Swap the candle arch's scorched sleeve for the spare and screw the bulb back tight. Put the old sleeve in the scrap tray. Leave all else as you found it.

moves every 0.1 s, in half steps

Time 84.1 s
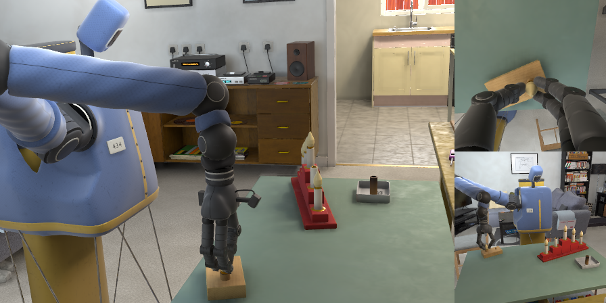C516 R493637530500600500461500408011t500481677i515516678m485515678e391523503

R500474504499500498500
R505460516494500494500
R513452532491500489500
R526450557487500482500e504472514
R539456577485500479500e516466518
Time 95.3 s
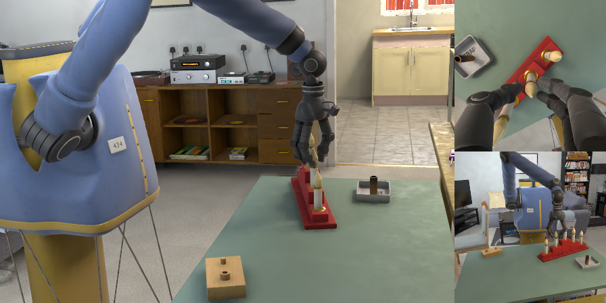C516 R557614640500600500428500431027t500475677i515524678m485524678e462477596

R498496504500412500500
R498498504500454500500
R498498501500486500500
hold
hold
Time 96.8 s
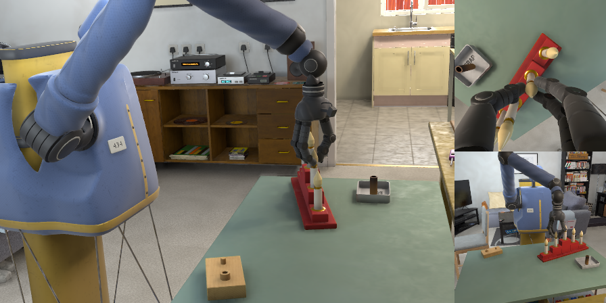C516 R558614640500600500409500459012t500481676i515516678m485515677e464481590

R500496500498608501500i500493498
R500498500500608500500e521536461
R497498499500608500500
R497496499498608501500
R497498499498606501500e520536471
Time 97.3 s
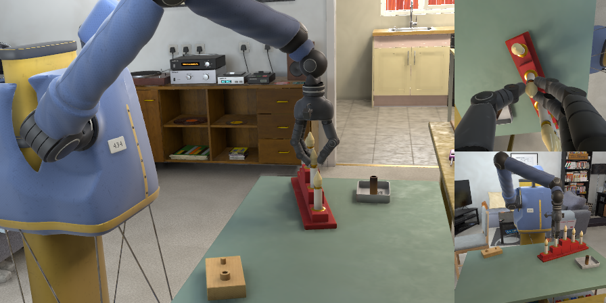C516 R558614639500600500415500553012t500481676i515516678m485515677e469490580

R497496499498604501500
R496496500500604500500
R496498500500604500500e516534473
R496498500500602500500
R497496502498602501500
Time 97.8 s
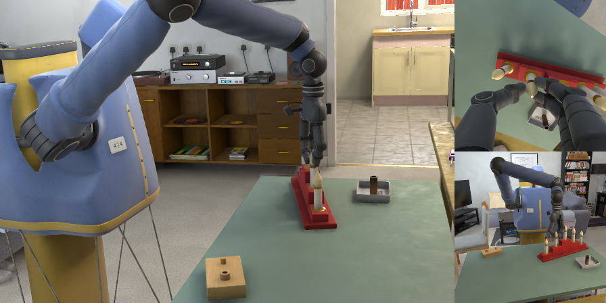C516 R557614639500600500493500600012t500481676i515516678m485515677e472498572

R497496502498602501500e517534482
R495498503498604501500
R495496503500602500500e515530483
R498498504500602500500
R496498505500602500500e516530488
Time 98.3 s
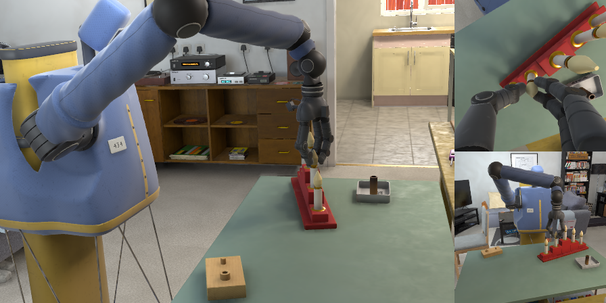C516 R557614639500600500576500565012t500482676i515516678m485515677e475507567

R496496505498604501500
R498496504498604501500e515530490
R499498506500602500500
R498498504500586500500e512524493
R498496504500548500500
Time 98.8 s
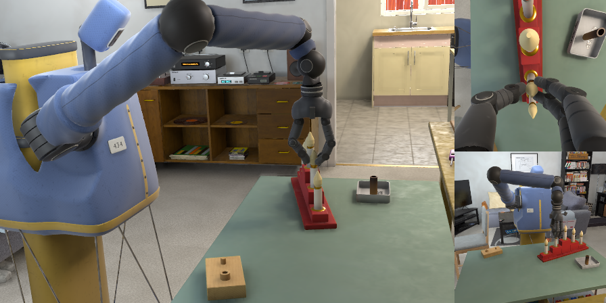C516 R556614639500600500598500481012t500482676i515516678m485515677e478513564

hold
R499496503500502500500
Rt500506498i500493497m500495499
Rm500496499
Rt500503499i500496499m500498500
R499496503498504501500t500501500i500499500m500500499e500492507
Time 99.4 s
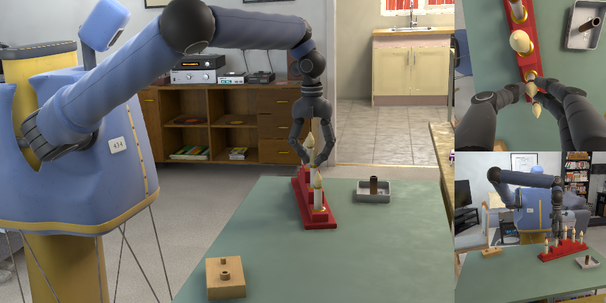C516 R556614639500600500597500474012t500481676i515516678m485515678e479514564

R499494503500506500500t500499500i500501500m500501500e496486509
R499494503499500498500t500498500i500503500m500503500
R499494503500488500500t500497500i500504500m500504500
R499496503500470500500t500495500i500507500m500506500
R498498501500450500500i500505500m500505500
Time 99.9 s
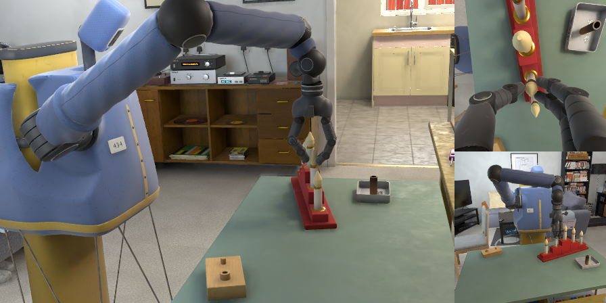C516 R557614639500600500598500482020t500477677i515521678m485520678e478511565

R498498501500426500500t500498500m500504500e492482510
R498498501500408500500
R501496502500402500500e491474515
R500498500500400500500
R500498500500398500500e490474518
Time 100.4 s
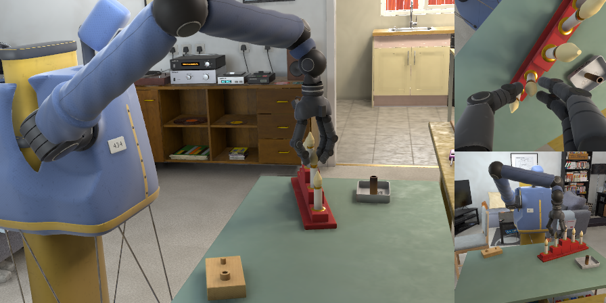C516 R557614639500600500582500557026t500475677i515524679m485523678e475504568

R501498502500396500500
R499496503500396500500e489472521
R499496503499396498500
R499498503499396498500e489470524
R501498502500396500500
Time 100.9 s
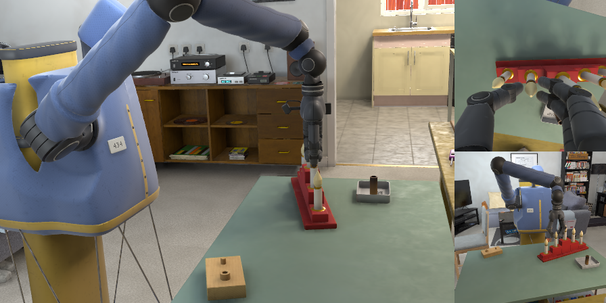C516 R557614639500600499501501600026t500475677i515524679m485523678e471496574

R502498503500396500500e487472529
R502498503500396500500
R500496504500396500500e487470532
R500496504502394499500
R498498504500394500500e488470533
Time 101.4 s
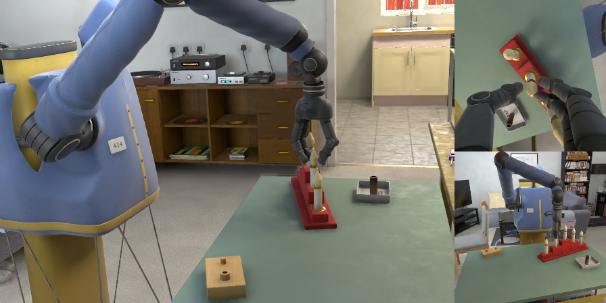C516 R558614639500600500419500559026t500475677i515524679m485523678e467488582

R498498504500392500500
R499496506500390500500e486470542
R499498506500390500500
R498498504502390499500e486472542
R498498504502390499500
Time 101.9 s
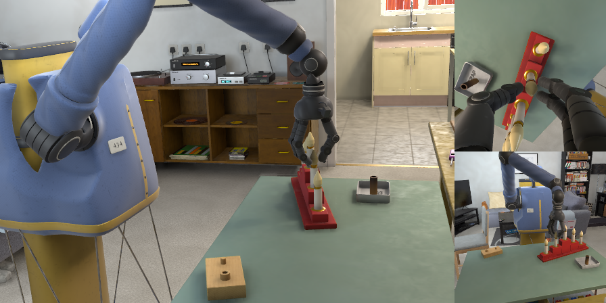C516 R557614640499600500406499465026t500475677i515524679m485523678e463479593

R498496504500390500500
R498496504500392500500
R498498504500412500500e489482540
R498498501502452499500
hold
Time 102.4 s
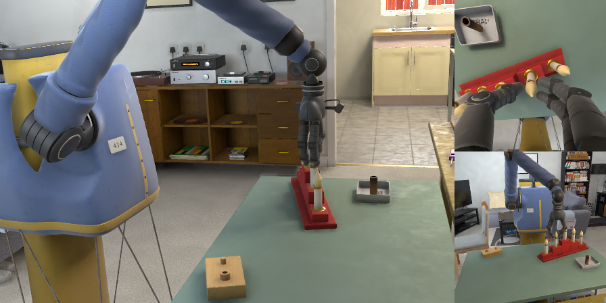C516 R557614640500600500460500408026t500475677i515524679m485523678e459474604

hold
hold
R498498504499504498500t500506500i500494500m500493501
R499498503499508498500m500490501e510512486
R499498503500512500500t500506500i500494500m500495500e513514483
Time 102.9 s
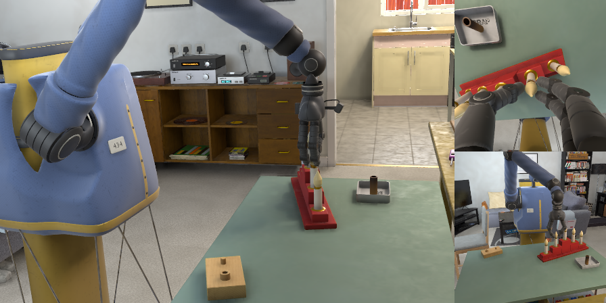C516 R557614640500600500458500409018t500479677i515520679m485519679e459474602

R498498501500516500500t500506499i500494499m500494499
R499498503498526501500t500502499i500498499m500497499
R499498503498540501500t500505498i500497499m500495499
R501498502500568500500t500508497i500495498m500494498
R500498500500594500500t500508497i500494498
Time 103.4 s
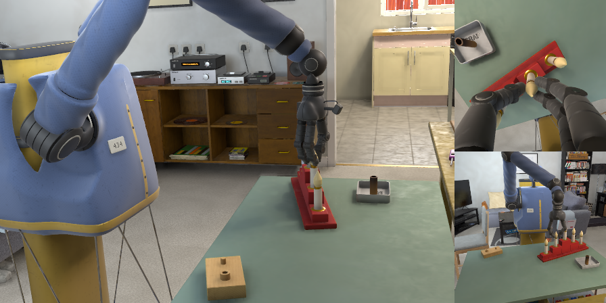C516 R557614640500600500431500428013t500481677i515517678m485515678e462477597

R502498499500606500500t500509496i500494497m500494497
R500498500500608500500e521532458
R499496498498608501500i500495498
R499496498498608501500m500494498
R499496498500608500500e519536462
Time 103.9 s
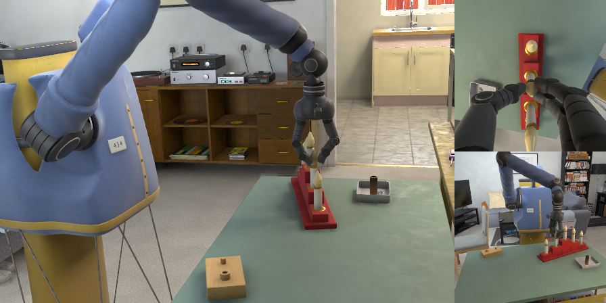C516 R558614639500600500401500517012t500481676i515516677m485515678e466485585

R497496499500608500500
R497496499498606501500
R497496499498604501500e521534473
R496496500498602501500
R496496500499602498500
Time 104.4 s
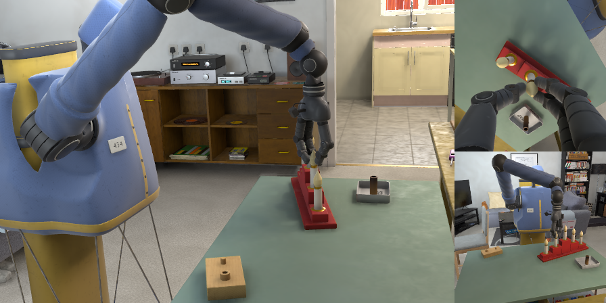C516 R557614639500600500457500590012t500482676i515517678m485516678e470494576

R497498502500602500500e516534476
R497496502500602500500
R495496503498602501500
R497496502498602501500e517532482
R498496504500602500500
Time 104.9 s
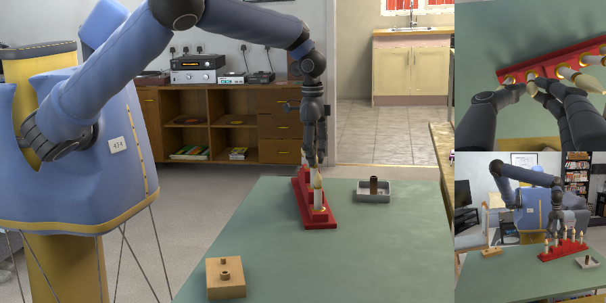C516 R557614638500600500547500588012t500482676i515517678m485516678e474502569

R496496505500604500500e514530484
R498498504500604500500
R498496504500604500500e515530490
R498496504500602500500
R499498506498602501500e515528490
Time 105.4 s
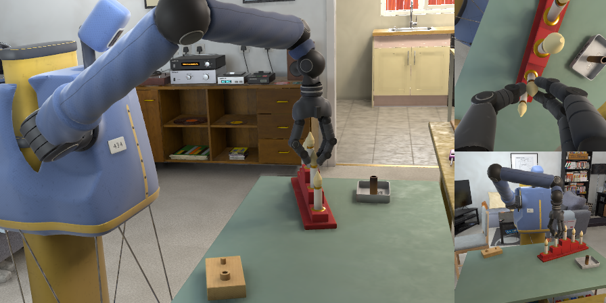C516 R556614639500600500599500514012t500482676i515517678m485516678e477510565

R500496504500588500500
R499496503500550500500
hold
hold
R499498503500500500500
